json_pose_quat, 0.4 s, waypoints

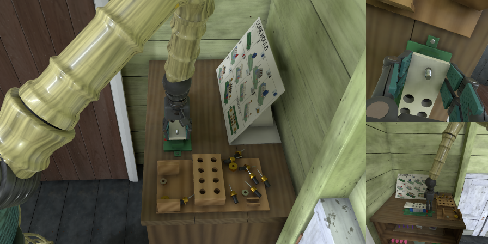R 606 -371 899, 1 1 -100, -37 93 1, 58. Base. Camera -162 -662 1852, 63 22 -74, 33 -94 0
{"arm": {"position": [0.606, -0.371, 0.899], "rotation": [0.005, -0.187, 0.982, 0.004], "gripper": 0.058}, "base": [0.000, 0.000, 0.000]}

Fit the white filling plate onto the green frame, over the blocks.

{"arm": {"position": [0.606, -0.371, 0.895], "rotation": [0.003, -0.186, 0.983, -0.001], "gripper": 0.046}}
